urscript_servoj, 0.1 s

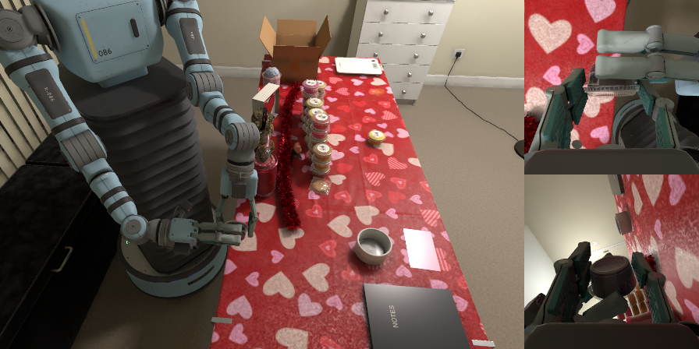R joints 32 -2 37 98 -48 -5, 579 -18 108, 65 75 -12, -30 11 -95, 51. L joints 50 -16 47 6 -81 -26, 561 3 118, 23 -33 -92, -62 -78 12, 64. Torso joints 357. Camera 977 -258 773, -55 46 -70, 64 77 0
servoj([0.5543, -0.0434, 0.6395, 1.7146, -0.8296, -0.0940]) # right
rq_move(147) # right
servoj([0.8713, -0.2847, 0.8140, 0.0987, -1.4061, -0.4542]) # left
rq_move(120) # left
set_torso([0.357])

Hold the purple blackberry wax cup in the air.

servoj([0.5540, -0.0435, 0.6398, 1.7130, -0.8290, -0.0947]) # right
rq_move(151) # right
servoj([0.8732, -0.2846, 0.8134, 0.0992, -1.4076, -0.4536]) # left
rq_move(81) # left
